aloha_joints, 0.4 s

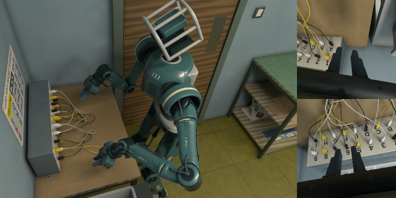R joints 18 8 -20 132 -1 -107 21, 458 -160 220, 66 -1 -75, 0 100 -1, 22. L joints 55 73 -78 128 36 -48 51, 452 233 161, 63 -24 -74, 35 94 -1, 22. Torso joints 460. Base. Camera 482 843 1176, -28 -65 -70, -94 32 8
[0.960, 1.267, -1.359, 2.241, 0.634, -0.834, 0.895, 0.20, 0.307, 0.145, -0.356, 2.298, -0.021, -1.866, 0.370, 0.20, 0.460, 0.000, 0.000, 0.000]

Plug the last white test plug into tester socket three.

done
